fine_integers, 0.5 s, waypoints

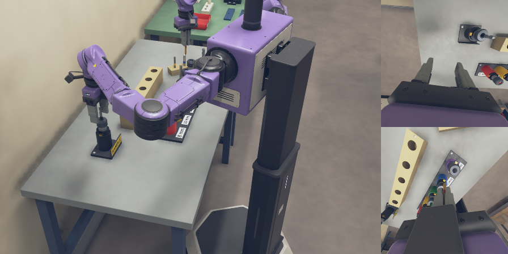R 463 -229 261, 1 0 -100, -48 -88 0, 7. L 389 420 273, 0 0 -100, 20 -98 0, 55. Base. Camera -513 1283 1125, 42 -68 -60, -84 -54 1
46261,-22930,26123,30432,-7689,139,733,38933,42033,27288,-31233,-3141,-70,5463,0,0,0

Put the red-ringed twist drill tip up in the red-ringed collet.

38590,-3830,30859,31143,-4072,10,18,38929,42043,27289,-31240,-3143,-77,5463,3,1,1
